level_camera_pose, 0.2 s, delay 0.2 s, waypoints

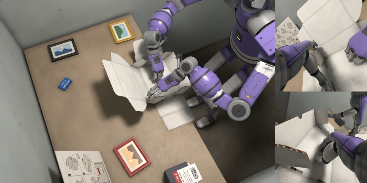R 104 1273 742, -9 99 -6, 35 -2 -94, 27, tips 15 25 124, 21 69 126, 4 66 125, -13 67 122. L 130 1206 603, 1 100 0, 91 0 42, 96, tips 15 36 106, 21 -130 107, 4 -130 109, -12 -131 105. Base. Camera 2092, 0 90 44, 100 0 0
R526818436491599494535498406027t500500500i500500500m500500500r500500500 L532801401501600500591500542096t500500500i500500500m500500500r500500500 B500500500

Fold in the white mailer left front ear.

R526821436490599496536499407030t500499501i500503501 L536803402500600500589500546096t500500501m500501500
